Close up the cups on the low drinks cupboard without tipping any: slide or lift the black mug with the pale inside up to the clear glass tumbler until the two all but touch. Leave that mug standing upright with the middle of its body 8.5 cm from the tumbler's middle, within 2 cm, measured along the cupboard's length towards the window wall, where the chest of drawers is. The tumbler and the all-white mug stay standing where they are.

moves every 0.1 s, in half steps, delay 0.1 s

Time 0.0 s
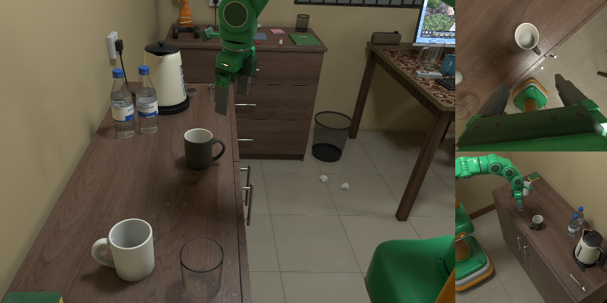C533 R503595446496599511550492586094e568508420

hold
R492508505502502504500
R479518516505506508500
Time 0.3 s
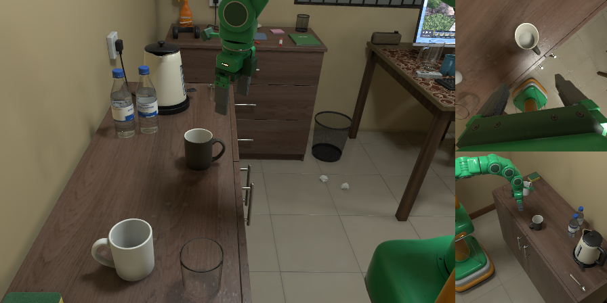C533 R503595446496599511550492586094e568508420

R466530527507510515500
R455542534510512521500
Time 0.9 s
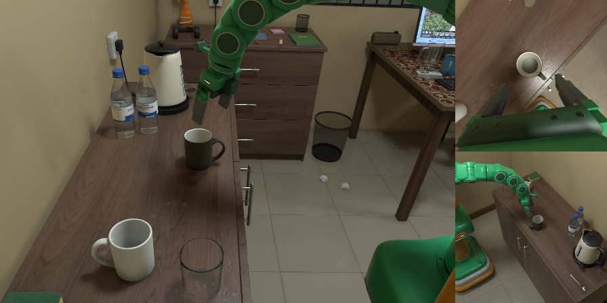C533 R488609458478595523563496578094e563515424

R470554525499512506500
R476548520498510504500
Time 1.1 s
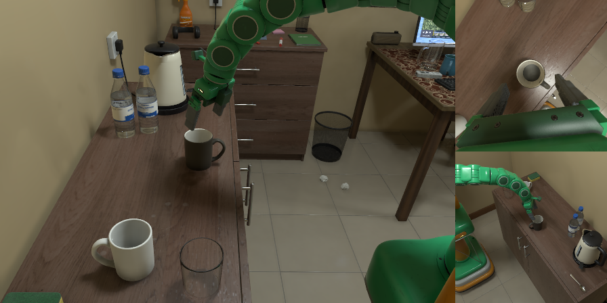C533 R484615461476594524566498575094e559520426

R485534513500506504500
R491524507500504502500
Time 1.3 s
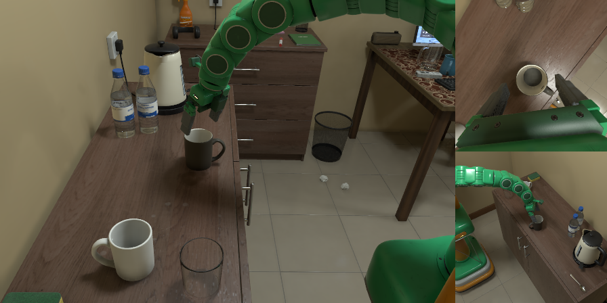C533 R482620463475594524569500572094e556524427

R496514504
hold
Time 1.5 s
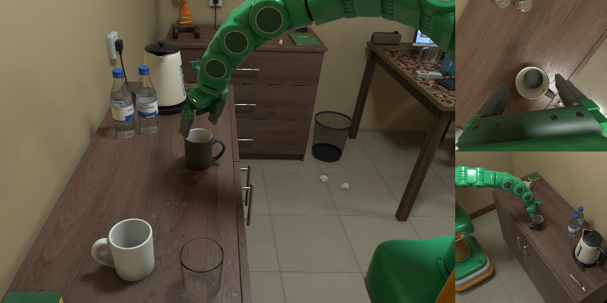C533 R481622463475594524570500572094e554526428

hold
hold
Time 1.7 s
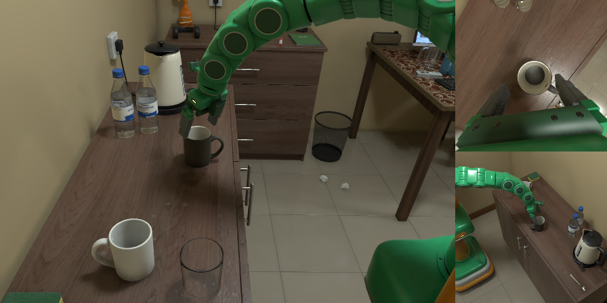C533 R481622463475594524570500572094e554526428

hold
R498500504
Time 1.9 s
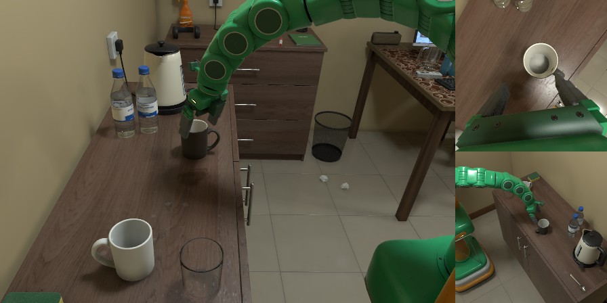C533 R481622463475594524570500572094e554526428

R492500523
R486502545
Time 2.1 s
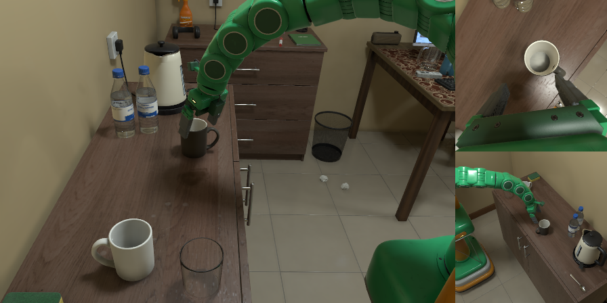C533 R481622464475594524570500572094e554526428

R485500555
R486498549
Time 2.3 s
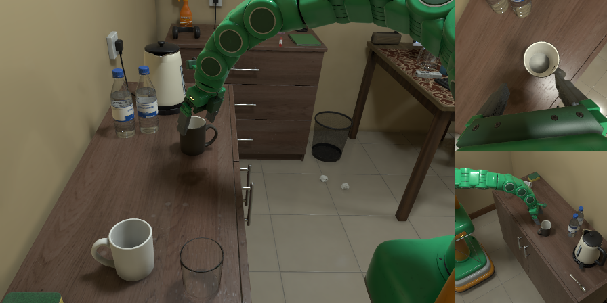C533 R479623470475594524570500572094e552529430

R489498537
R492498525
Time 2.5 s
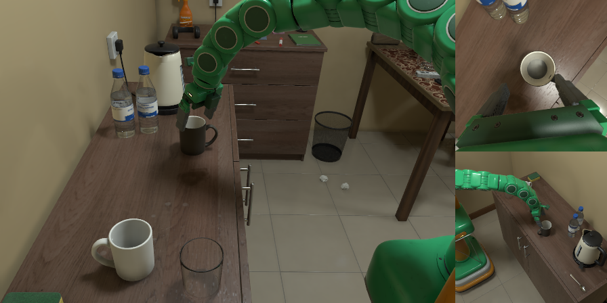C533 R478623475475594524570500572094e550531431

hold
R498498504
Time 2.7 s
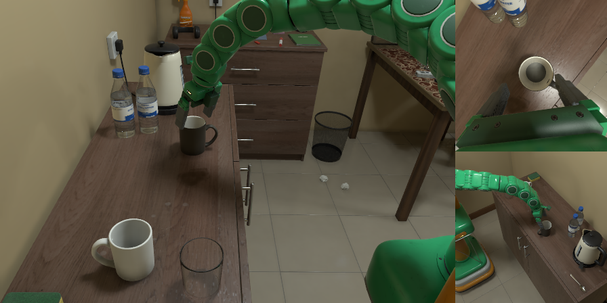C533 R477623477475594524570500572094e549532432

hold
hold
R495502516
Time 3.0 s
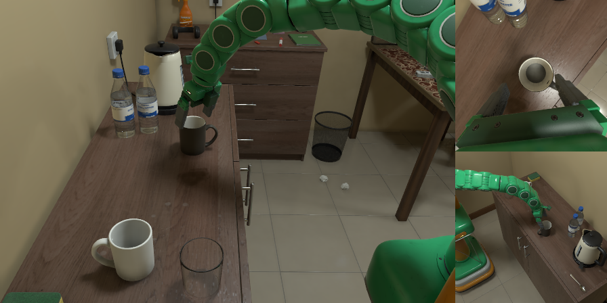C533 R477623477475594524570500572094e549532432

R489506529
R489518529
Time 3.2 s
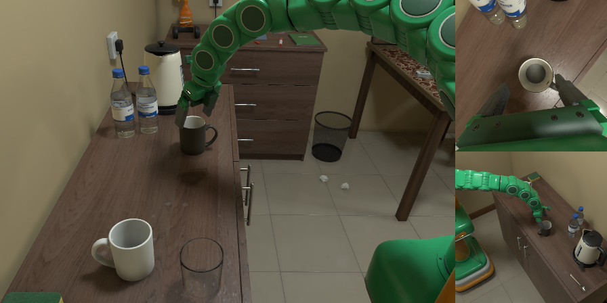C533 R477623478475594524570500572094e548533432

R494530524
R497536514
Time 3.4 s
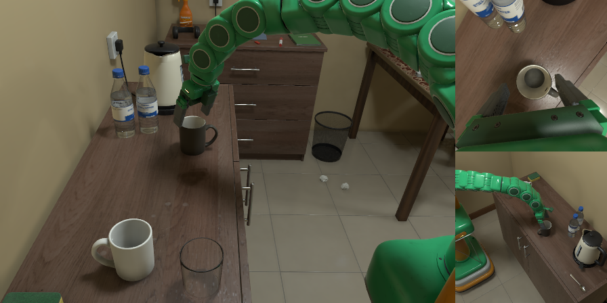C533 R475625481475594524570500572094e546535433

R497532506
R498522500
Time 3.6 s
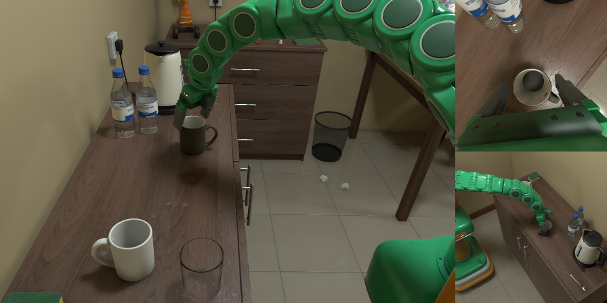C533 R475629483475594524570500572094e544538434

R500514500
hold
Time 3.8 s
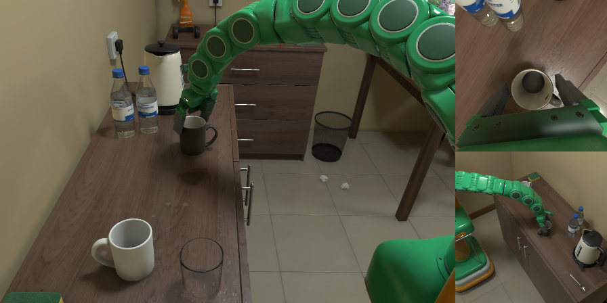C533 R475631483475594524570500572094e544540434

hold
R500500500500500500460
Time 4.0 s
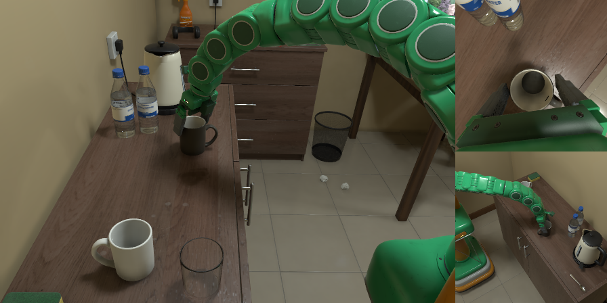C533 R475632483475594524570500572094e544540434

R500500500500500500460
R500500500500500500460
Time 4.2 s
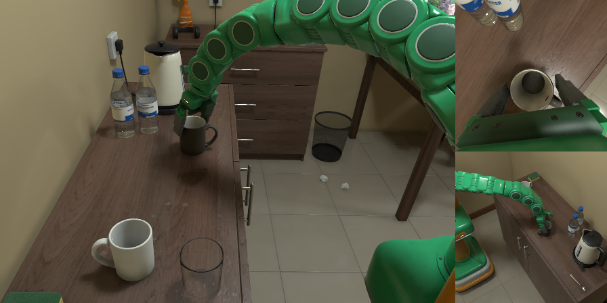C533 R475632483475594524570500572094e544540434

R500498500500500500460
R500498498500500500490
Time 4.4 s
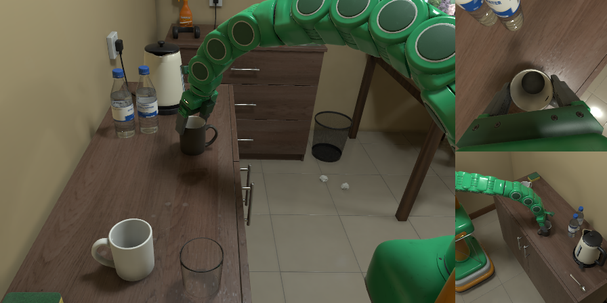C533 R475632483475594524570500572078e544540434

R500490498500500500490
R500482500500500500490
